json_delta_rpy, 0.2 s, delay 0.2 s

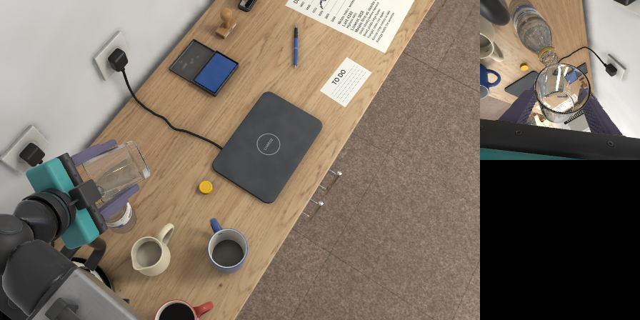R 709 341 242, 56 -42 -72, 83 26 50, 77. Camera 406 203 978, 35 -9 -93, -20 -98 2

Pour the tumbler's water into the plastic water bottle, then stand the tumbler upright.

{"arm": {"position": {"x": -0.7, "y": 0.6, "z": 1.0}, "rotation": {"roll": -0.9, "pitch": -0.1, "yaw": 0.0}, "grip": 0.52}}
